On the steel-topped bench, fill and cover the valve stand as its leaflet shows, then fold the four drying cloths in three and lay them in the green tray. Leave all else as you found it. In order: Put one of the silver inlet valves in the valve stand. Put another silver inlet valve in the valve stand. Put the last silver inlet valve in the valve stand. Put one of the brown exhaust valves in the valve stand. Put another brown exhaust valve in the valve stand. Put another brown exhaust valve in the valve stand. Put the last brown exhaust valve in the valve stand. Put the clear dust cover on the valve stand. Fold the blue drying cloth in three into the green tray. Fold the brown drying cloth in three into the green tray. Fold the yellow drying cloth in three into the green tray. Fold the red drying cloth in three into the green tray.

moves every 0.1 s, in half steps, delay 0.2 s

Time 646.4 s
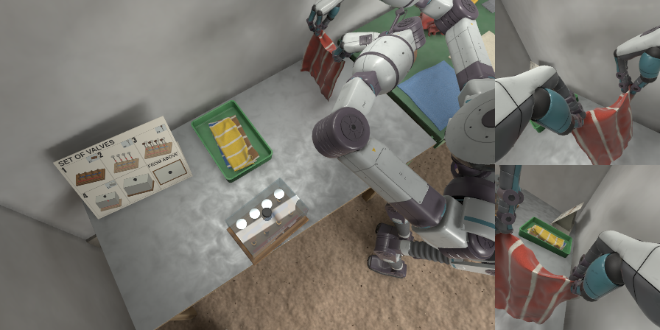C565 R555742512480597491412478459000t520546653i531562655m505561654e689741519 L571737473474591531596526504000t520450653i530441654m505439655e549690362

hold
R503502497 L504500496e506484494
R507502493 L507502493499500499500e508476491
R513502487 L513500487e514468491
R514504483499500499500 L517500483e513472493
R516508479 L518502479497500500500e510478493
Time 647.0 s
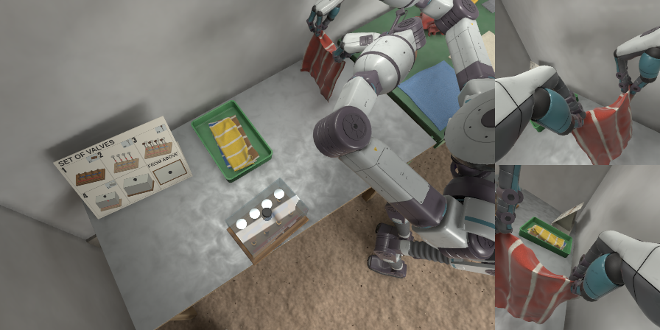C565 R556742511480597491412478459000t520546653i531562655m505561654e690741519 L572738472475592531597525504000t520450653i530441654m505439655e551686361

R514510475 L516506476
R506514475 L507512473
R494516475 L497514475499498499500
R486520475 L487518476
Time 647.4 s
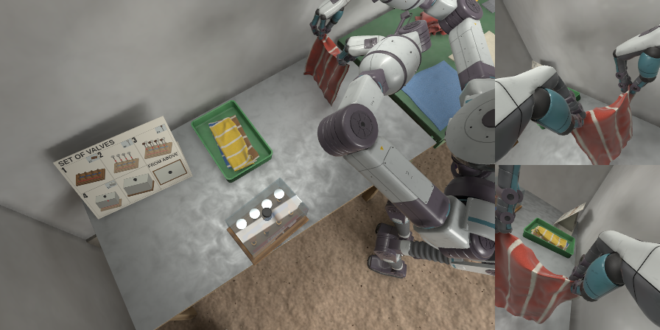C565 R559744507480598491411478459000t520546653i531562655m505561654e694741519 L576738467474592530597526504000t520450653i530441654m505439655e551683359

R482522476 L480518477
R479522482 L476518479499498499500
R476520484499500501500 L473518482
R475518486 L472520486497496500500
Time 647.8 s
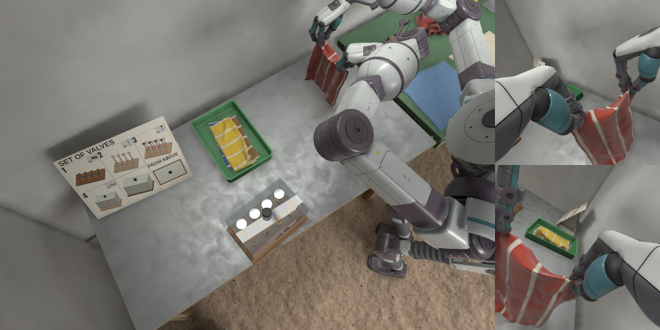C565 R556748502480598490411478459000t520546653i531562655m505561654e692743519 L573742462475592529597525504000t520450653i530441654m505439655e547685355

R475518486 L472520486e490504484
R476518487 L472518486497496500500
R476520487e483502500 L470518485
R477520489e486498500 L472522486497496500500
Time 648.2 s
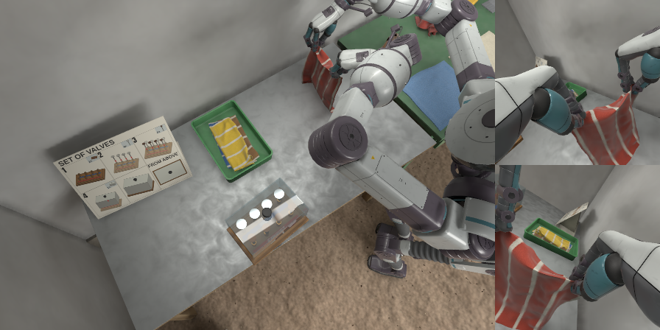C565 R551751499480597490411477459000t520546653i531562655m505561654e688744519 L567746459474593528597525506000t520450653i530441654m505439655e545687352

R477520489 L473522487497496500500
R479524487 L476526487497496500500
R477522489 L475524489497496500500
R477524489500498500500 L476526487497496500500
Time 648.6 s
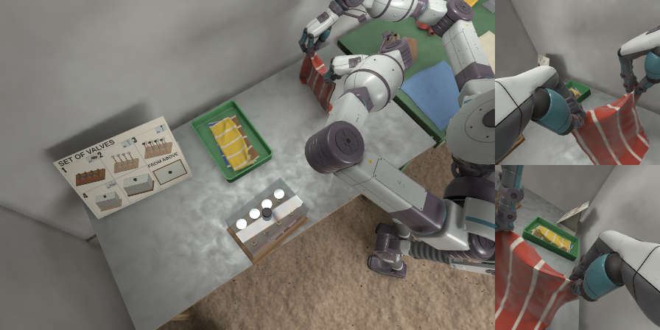C565 R546755496480597490411478459000t520546653i531562655m505561654e685745519 L562750456474593525596525508000t520450653i530441654m505439655e542689349

R479524490 L475524489497496500500
R480524489 L473524487497496500500
R480522489 L473524487497496500500
R482520490 L477522489497496500500
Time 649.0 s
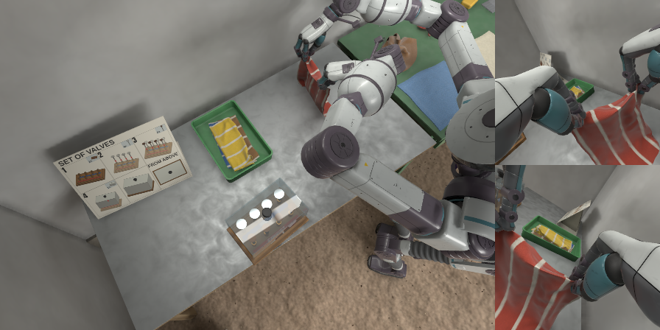C565 R542760494480597490412478458000t520546653i531562655m505561654e681746519 L557755454473594523596525510000t520450653i530441654m505439655e540692347

R486516492 L483518492e496504493
R490514493501498501500 L487514493
R493510496 L492510494499498501500
R494504497
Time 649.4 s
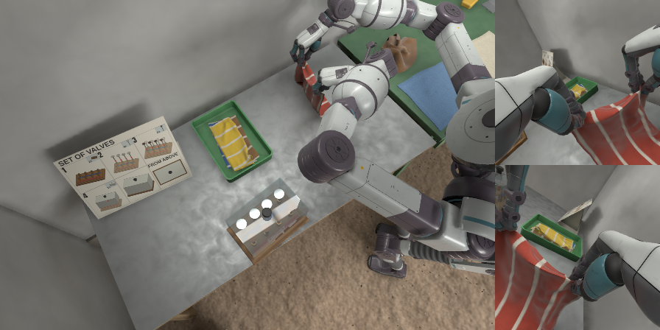C565 R538764492480597490412478458000t520546653i531562655m505561654e678748519 L552759452473594521596525512000t520450653i530441654m505439655e539693346

hold
hold
hold
hold
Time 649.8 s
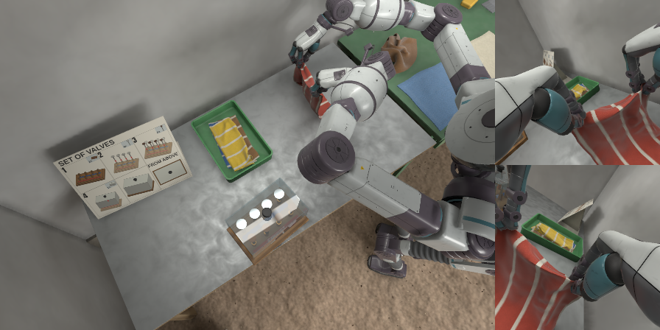C565 R537765492480597490412477458000t520546653i531562655m505561654e678748519 L552760451472594520596526512000t520450653i530441654m505439655e538694346

hold
R503496503499502499500 L503496503
R506492506 L506492506501502499500
R509486511500502500500 L509486511
R511482514500504500500 L511482514503502500500
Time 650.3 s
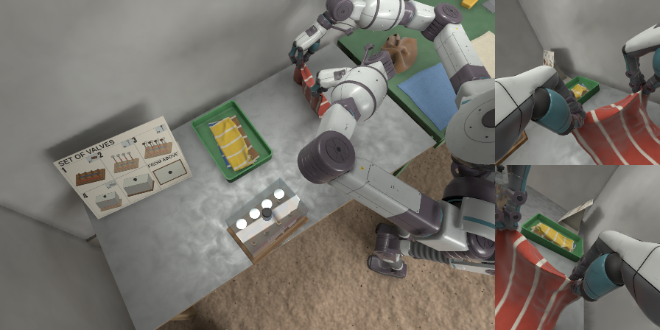C565 R538764492480597490412478458000t520546653i531562655m505561654e678748519 L552760451472594520596526512000t520450653i530441654m505439655e539693346

R514476517500506500500e516486501 L517476520503504500500
R517474520500506500500e518482501 L520472523503504500500
R517470523500506500500 L520468523503504500500
R518472524500506500500 L520468523504504501500e517480514
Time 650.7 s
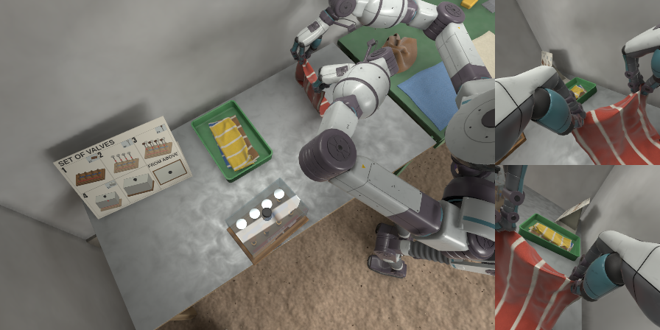C565 R540761495480597490411478461000t520546653i531562655m505561654e681746519 L555756455473594522596525511000t520450653i530441654m505439655e540692348

R517472523500506500500 L520470523504504501500
R518472521500506500500 L521472524504504501500
R518472524500508500500 L521472524503504500500
R518474527500508500500 L523472525503504500500
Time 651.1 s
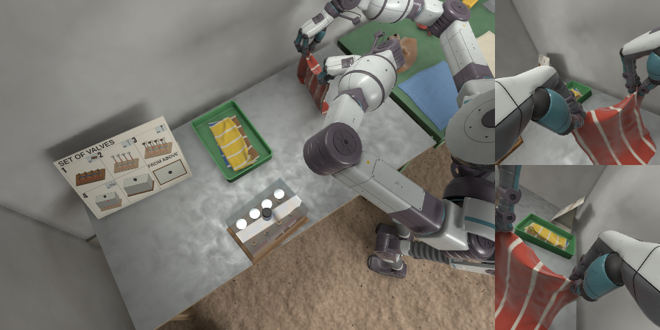C565 R544755500479597491409478465000t520546653i531562655m505561654e684744520 L559750459473593525596525509000t520450653i530441654m505439655e543689351

R518476527501506499500 L523474525503504500500
R517476525501504499500 L523476528503504500500
R517476525500506500500 L523476528503504500500e518486518
R518476527500506500500 L521476527503502500500
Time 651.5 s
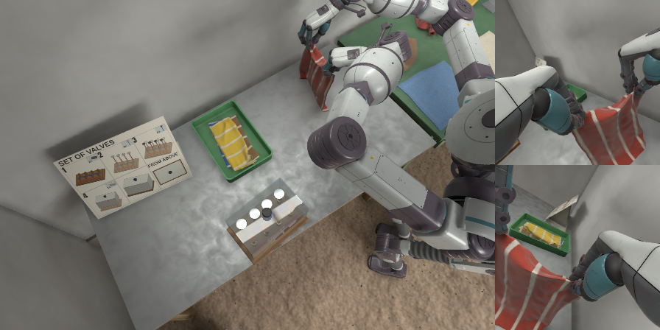C565 R547750505479598492408478469000t520546653i531562655m505561654e687742520 L563744465474593528597525507000t520450653i530441654m505439655e546687355

R518478527500506500500 L523478525503502500500
R516480524500504500500 L520480523503502500500
R511486520500504500500 L516484521503502500500
R510486516 L513486518
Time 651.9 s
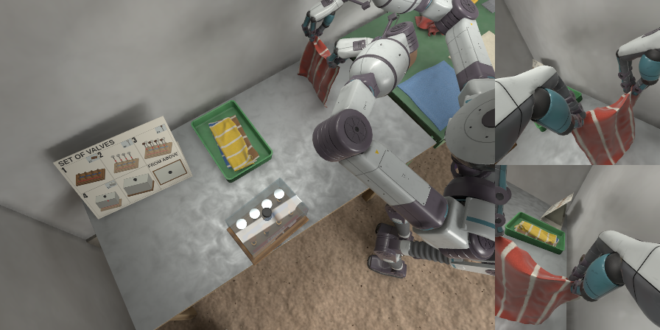C565 R551745510479597493406478473000t520546653i531562655m505561654e690741519 L568739470475592529597525505000t520450653i530441654m505439655e550685359

R509488514500504500500 L513488516501502501500
R509488511 L510490513501502501500
R507492510 L507492510
R504494507 L504494507
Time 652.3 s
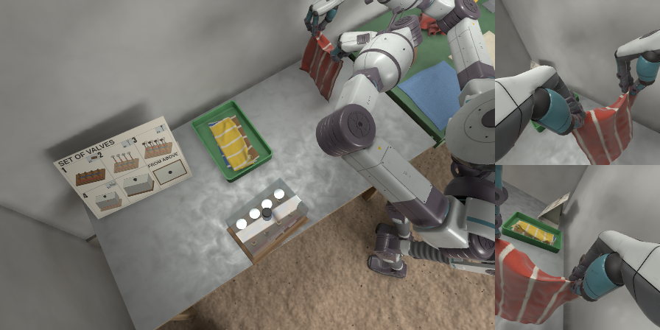C565 R553743513479597493406478475000t520546653i531562655m505561654e691741519 L570737474474592531597525505000t520450653i530441654m505439655e552685361

hold
hold
hold
hold
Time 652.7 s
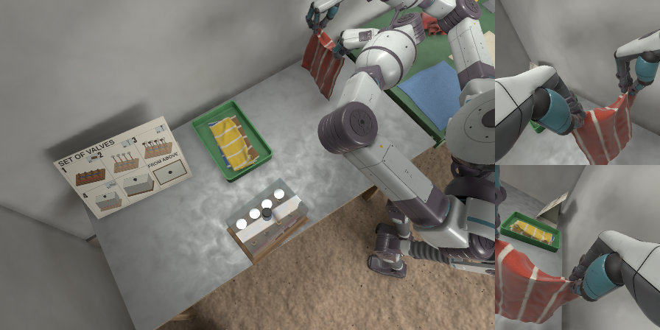C565 R554742515479597493406478475000t520546653i531562655m505561654e691741519 L571736475474592531597525504000t520450653i530441654m505439655e552684362

hold
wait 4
R501504499 L501504499
R501508499 L501506499
R503512497501502501500 L501510496
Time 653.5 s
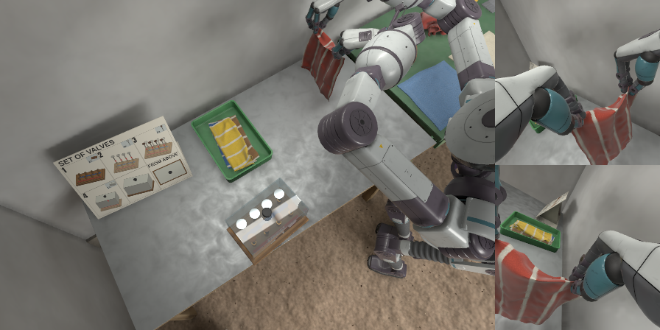C565 R554742515479597493406478475000t520546653i531562655m505561654e691741519 L571736475474592531597525504000t520450653i530441654m505439655e552684362

R501516496 L501514496e497498494
R503522492 L503518492
R503524489 L504518490
R503524486 L504520487
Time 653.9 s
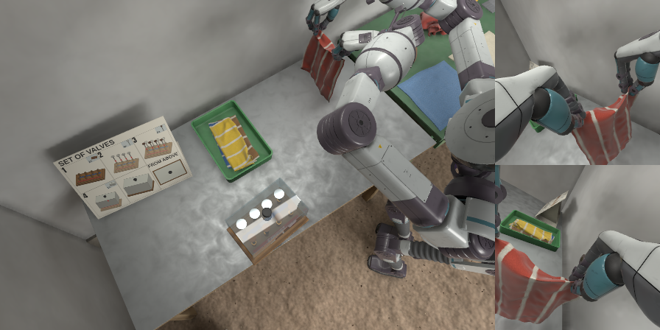C565 R554744514478597494406477476000t520546653i531562655m505561654e693741519 L571738474475592531597525504000t520450653i530441654m505439655e552685362

R503520483 L501518484
R501518479 L500518480
R503518477 L500516477
R500516477 L500516475499500499500
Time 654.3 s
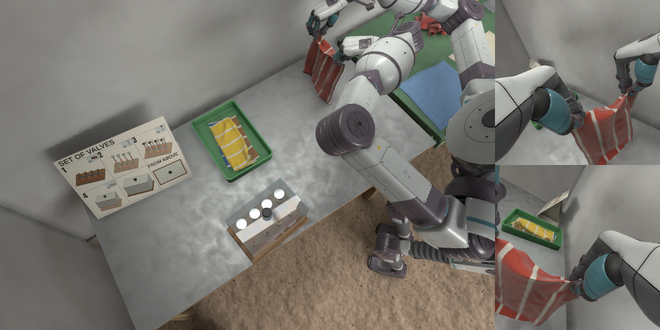C565 R554749511478597494406477476000t520546653i531562655m505561654e695742519 L572742472474591531597526504000t520450653i530441654m505439655e550686360

R500514477 L499514476
R499512476500498500500 L499514476
R499512476 L496514476497500500500e494496486
R499512476500498500500e500496500 L494512475
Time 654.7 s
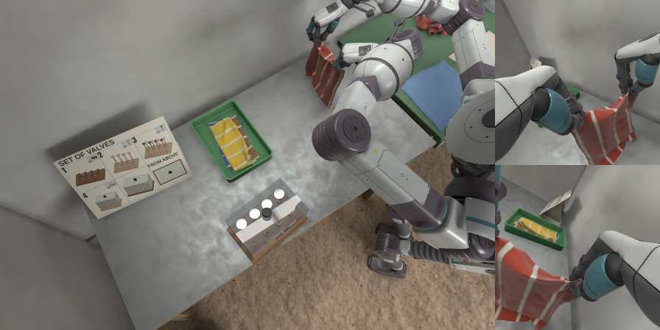C565 R555752506478597494406477476000t520546653i531562655m505561654e697743519 L572745467475592531597525504000t520450653i530441654m505439655e547688358

R496512476500498500500e500494500 L494510475
R494510477 L493512476497498500500
R490510479500496500500 L490512479
R490512482 L484514482496496499500
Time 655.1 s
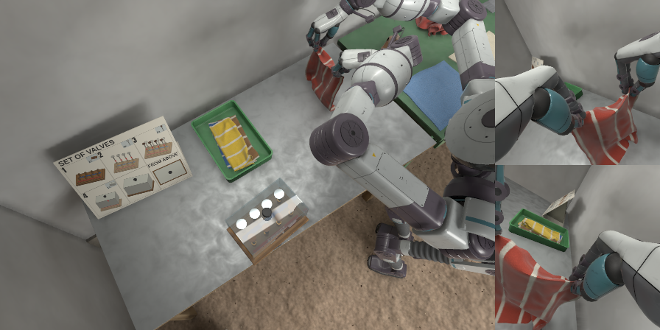C565 R554754501478597494406477474000t520546653i531562655m505561654e696742519 L571747462475592530597525504000t520450653i530441654m505439655e546687354

R486512483500496500500 L482512482
R486510483500496500500 L482512482497496500500
R486508483500496500500 L484512482497496500500
R487508484500496500500 L484510484
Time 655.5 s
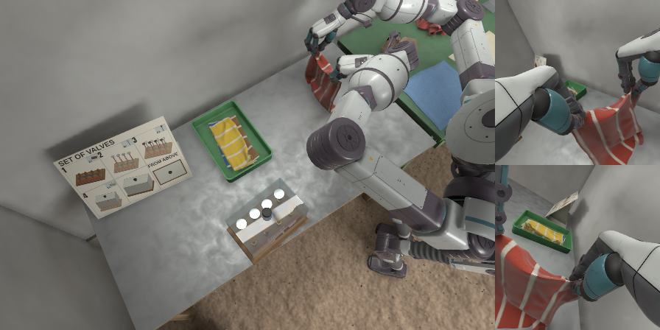C565 R552757498478597494407478472000t520546653i531562655m505561654e694743519 L568750457475593528597525505000t520450653i530441654m505439655e544689351

R489508489 L484508487497498500500
R491506492500498500500 L487506490
R494502494 L493506493
L499502496500498500500
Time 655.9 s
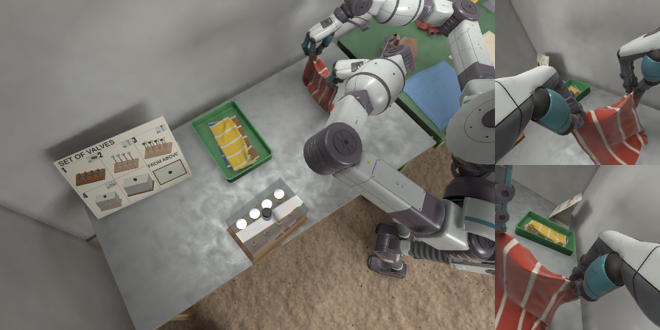C565 R549758495479597494407478470000t520546653i531562655m505561654e691744519 L565752454474593526597525507000t520450653i530441654m505439655e542690349

hold
R500500500
hold
hold
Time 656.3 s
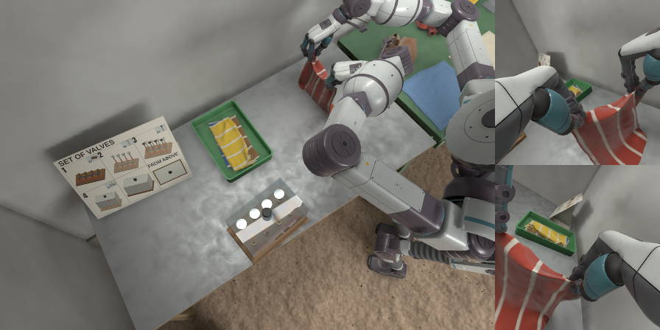C565 R549758494479597494407478469000t520546653i531562655m505561654e691744519 L564752454474593525597525508000t520450653i530441654m505439655e542690349

hold
hold
hold
R501500499
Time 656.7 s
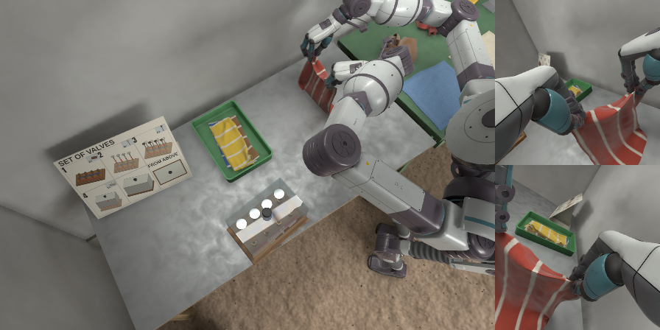C565 R549759494479597494407478469000t520546653i531562655m505561654e691744519 L564752454474593525597525508000t520450653i530441654m505439655e542690349

R503500497 L501500496
R506500492 L504500493500502500500e501492493
R508498486 L508500486
R511498480 L510500482500504500500
R514498477 L513498476500504500500
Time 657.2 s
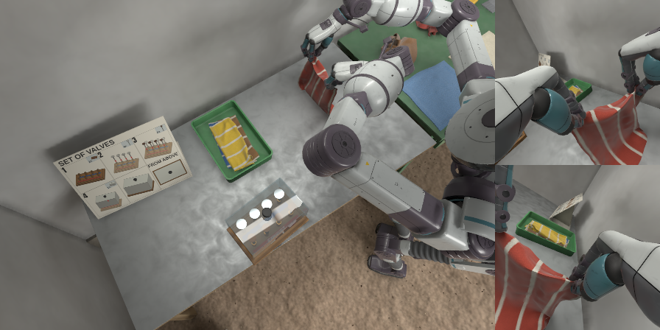C565 R549759493479597494407478469000t520546653i531562655m505561654e692744519 L565753453474593526597525507000t520450653i530441654m505439655e542689348

R515500473 L515498473500504500500
R517500472 L517500472500504500500
R518500470 L517500472499506501500
R518500473 L515498470
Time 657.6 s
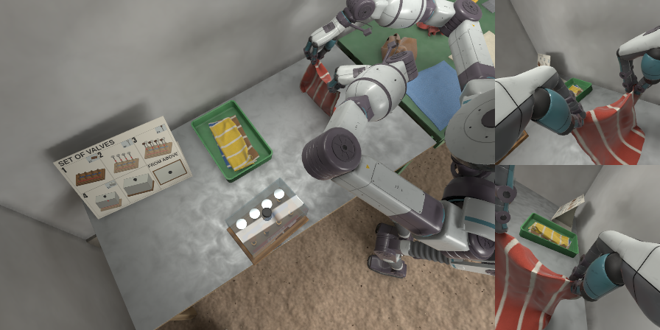C565 R552758488479597494407478470000t520546653i531562655m505561654e694744519 L568752448475593526597525504000t520450653i530441654m505439655e541689345

R518498473497500500500 L515498470500504500500e497490480
R518498473 L517500472499506499500
R518500470 L517500472499506499500
R515500473 L514500475500504500500
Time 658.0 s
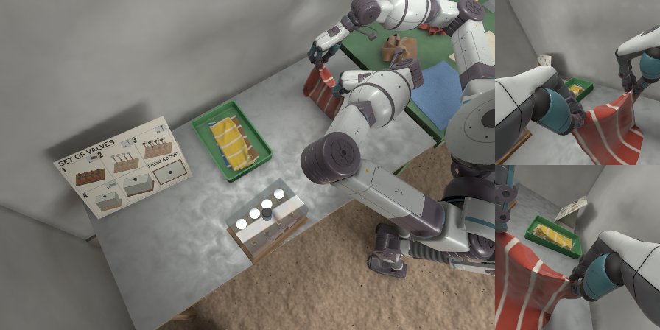C565 R556758483478597493407477470000t520546653i531562655m505561654e698743519 L571752442475593527597526501000t520450653i530441654m505439655e540687341

R513500479 L510500479500502500500
R508498486 L508500486
R507500490 L507500490499502499500
L506500494
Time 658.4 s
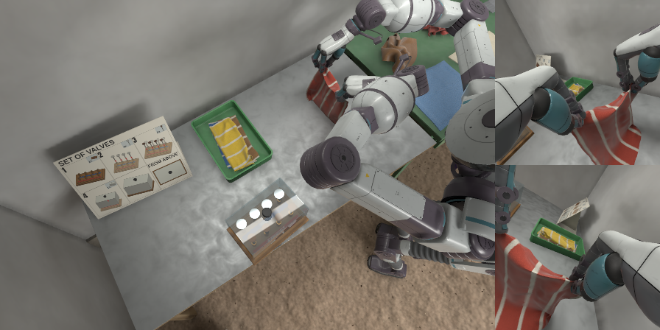C565 R559758478478597493407477470000t520546653i531562655m505561654e699743519 L574752437476593528597526498000t520450653i530441654m505439655e539687338

hold
hold
hold
hold
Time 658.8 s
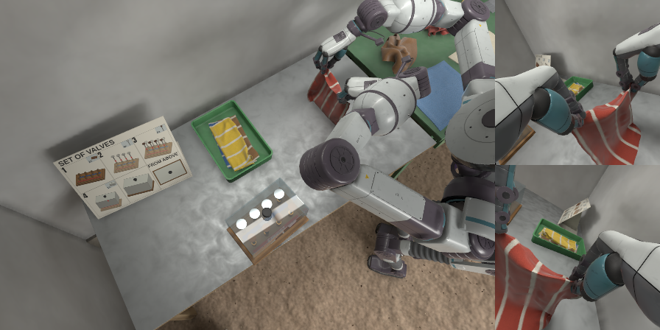C565 R560758477478597493407477470000t520546653i531562655m505561654e700743518 L575752436476593528597525497000t520450653i530441654m505439655e539687338

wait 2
R501496501500502500500 L500496503
R504494504 L500492506
R507490510500504500500 L503486508501500501500
R510488513500506500500 L504482510501498501500
R513482516500508500500 L506478514e513484510
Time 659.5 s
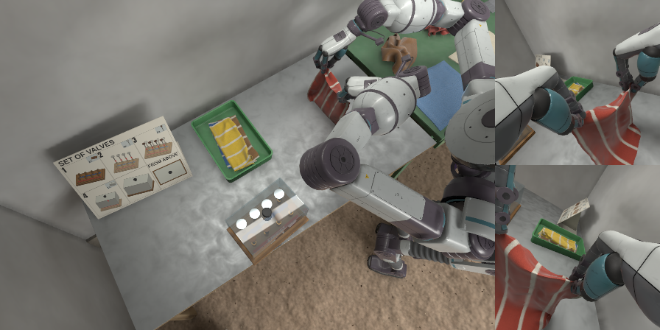C565 R560757477478597493407477471000t520546653i531562655m505561654e701743518 L575751437477593528597525497000t520450653i530441654m505439655e539686338

R513480518501510499500 L503474517e514482508
R514478520501510499500 L503472520501498501500
R511480520501510501500 L501472518
R513480521501510501500 L503474520503496500500
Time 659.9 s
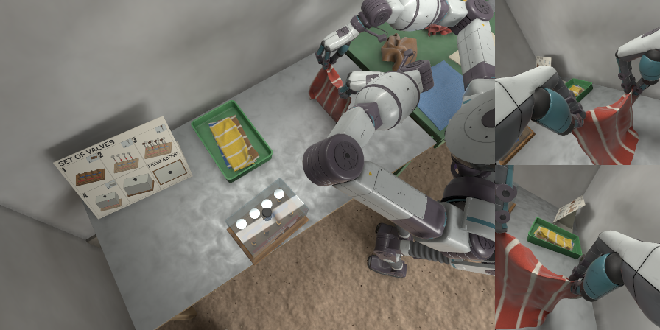C565 R563754481479598494405478476000t520546653i531562655m505561654e703742518 L575746440476593528597526498000t520450653i530441654m505439655e542683340

R511480523500510500500 L501474521
R511480523500510500500 L500474523
R510482524500510500500 L497476523500498500500
R509482525500510500500 L497476523500496500500
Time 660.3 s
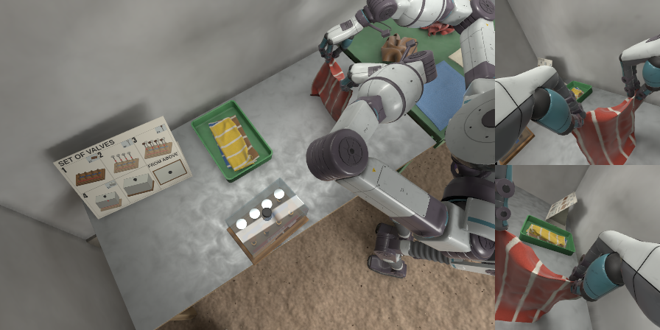C565 R565750485478597496404477483000t520546653i531562655m505561654e706741517 L576741444475593529597526501000t520450653i530441654m505439655e544682343

R507482527501508499500 L497476523501496501500
R507484524501508499500 L497478523501496501500e516486513
R506486520500508500500e508490497 L497480520e514486511
R506488517500508500500 L496482518500498500500
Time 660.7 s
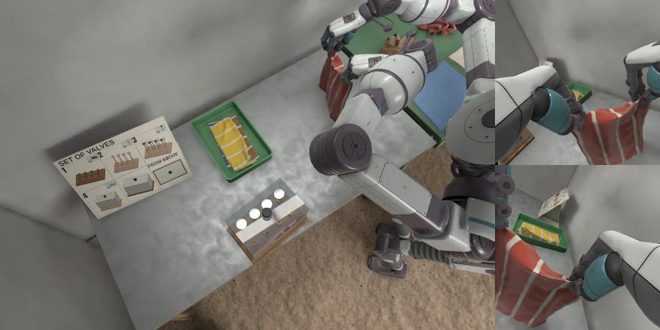C565 R567746490478598498403478489000t520546653i531562655m505561654e707740517 L575736449474592528596526503000t520450653i530441654m505439655e546680345

R506488517500506500500 L499484516500498500500
R504492513500504500500 L499490513
R503494511500504500500 L499492513
R503494508 L499492510
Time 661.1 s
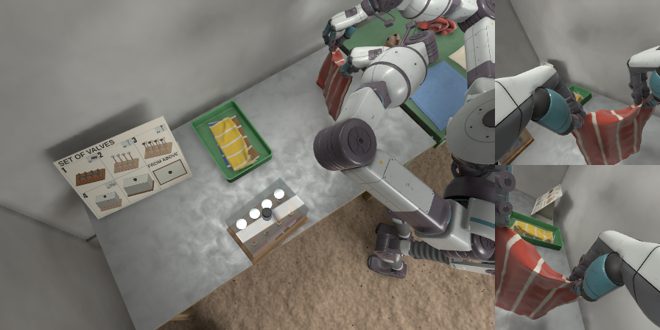C565 R568744494478597498403478493000t520546653i531562655m505561654e709739517 L575733452474592527596526505000t520450653i530441654m505439655e548678348

R501496507 L500494506500498500500
R500496503501502501500 L499496501
hold
R500500500
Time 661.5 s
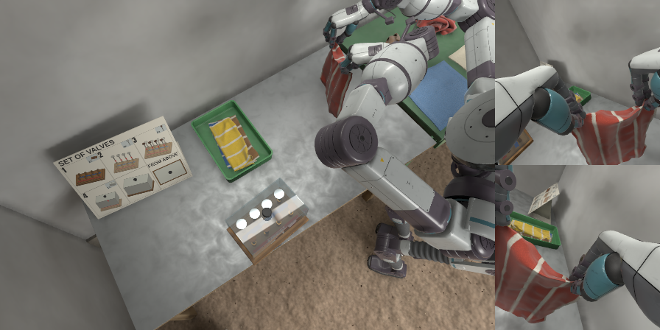C565 R568743496478597499403478495000t520546653i531562655m505561654e709739517 L574731454473593527596526505000t520450653i530441654m505439655e549678349

hold
hold
hold
hold
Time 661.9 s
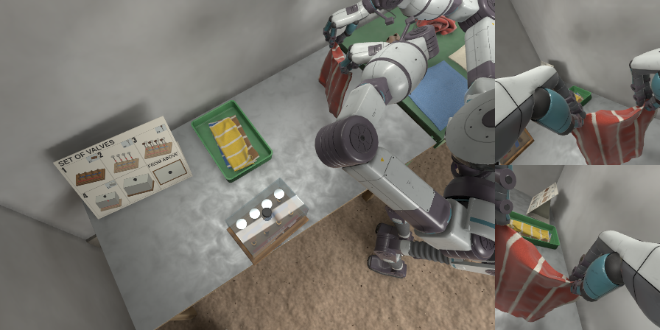C565 R568743496477597500403477496000t520546653i531562655m505561654e709739517 L574731454473593527596526506000t520450653i530441654m505439655e549678348

hold
hold
hold
hold
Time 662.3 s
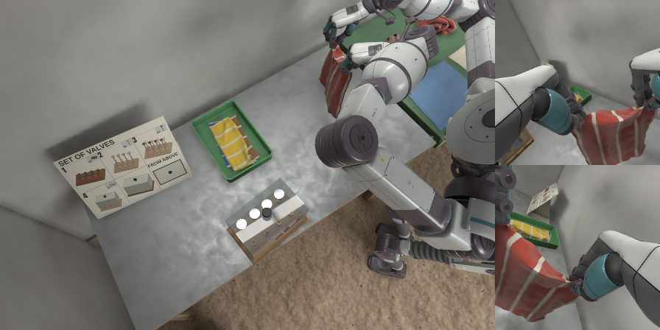C565 R568743496477597500403477496000t520546653i531562655m505561654e709739517 L574731454473593527596526506000t520450653i530441654m505439655e549678348

hold
hold
hold
hold
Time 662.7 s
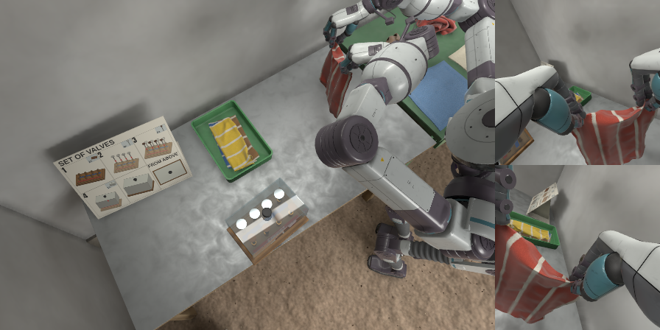C565 R568743496477597500403477496000t520546653i531562655m505561654e709739517 L574731454473593527596526506000t520450653i530441654m505439655e549678348

hold
hold
hold
hold
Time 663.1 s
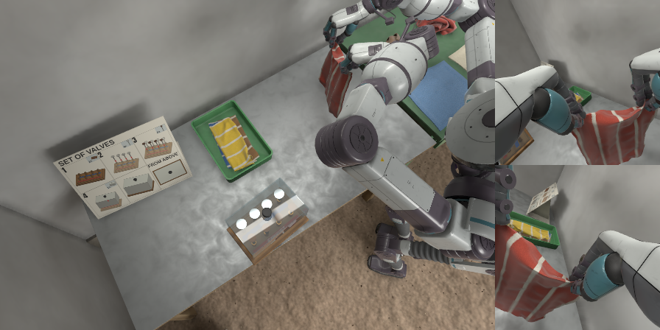C565 R568743496477597500403477496000t520546653i531562655m505561654e709739517 L574731454473593527596526506000t520450653i530441654m505439655e549678348

hold
hold
hold
hold
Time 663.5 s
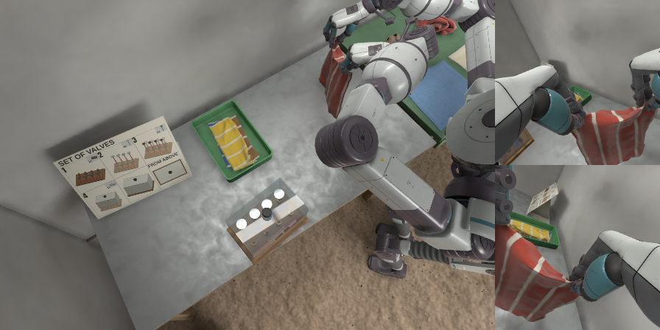C565 R568743496477597500403477496000t520546653i531562655m505561654e709739517 L574731454473593527596526506000t520450653i530441654m505439655e549678348

R503502500499500499500 L504502501
R507504501 L507504501
R511510503 L513506501
R516512504500502500500 L517508503
R520516503 L521512504
R521518504500504500500 L521514504
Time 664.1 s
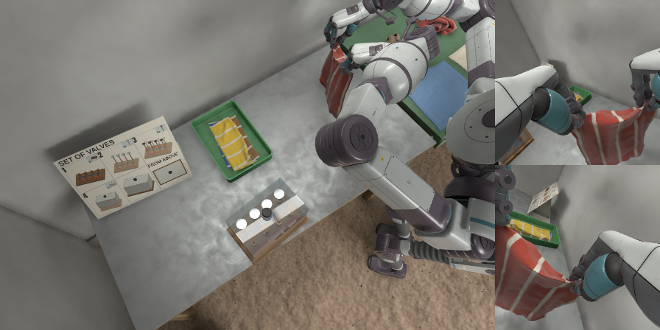C565 R570744496478598499403478496000t520546653i531562655m505561654e712739516 L576732454473592527596526506000t520450653i530441654m505439655e549678350

R518520504 L518516504
R513520504 L511516503
R503522500 L501516501e500502503
R493524499 L493518499e496504496
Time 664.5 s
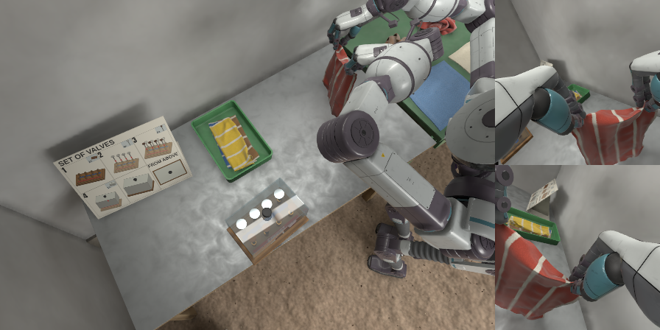C565 R574747497478597500403478498000t520546653i531562655m505561654e717739515 L580735455473592527596526506000t520450653i530441654m505439655e550679353

R484522496 L483518497e491506492
R479520496500502500500 L479518496
R476518496 L475516497
R475518494 L473516496
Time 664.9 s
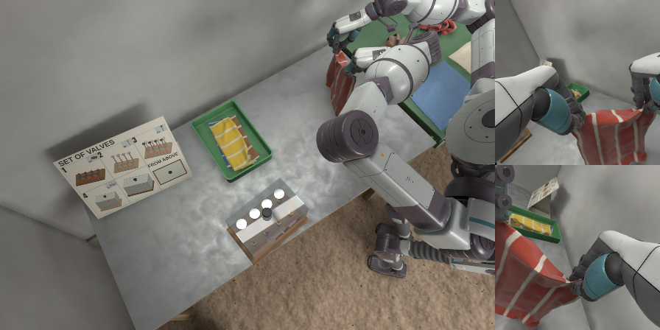C565 R572752496478598499403478498000t520546653i531562655m505561654e716740515 L578739455473592527596526505000t520450653i530441654m505439655e549681352

R475514494 L472514494499500499500
R475512494 L472512494
R475512494 L472512494
R473512496 L472514494
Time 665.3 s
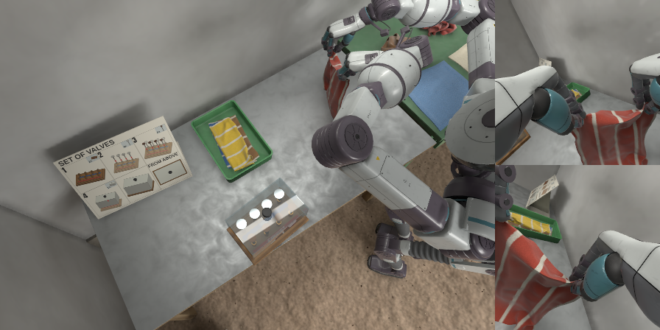C565 R567755495478598500402478499000t520546653i531562655m505561654e711741516 L573742454474593527597526505000t520450653i530441654m505439655e546683350

R473512496 L472514494500498500500
R475514494 L473514496e493502487
R476514496 L473514496499500501500e493502487
R477514497500498500500 L475516494
